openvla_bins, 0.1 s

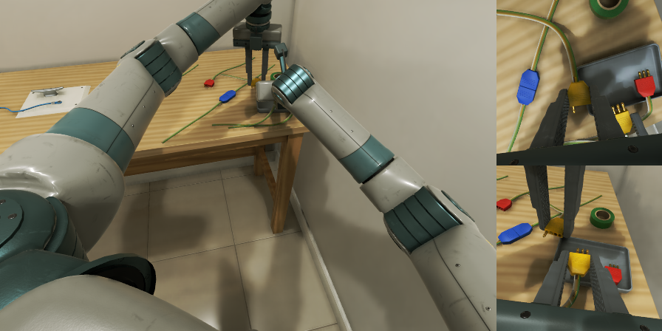R 76 -218 781, -6 -23 97, 100 -6 5, 31. L 26 -267 820, 1 62 78, 99 10 -9, 31. Camera 523, 0 -65 -76

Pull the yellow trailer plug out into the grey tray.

127 126 135 125 124 124 0 110 129 129 127 136 137 0
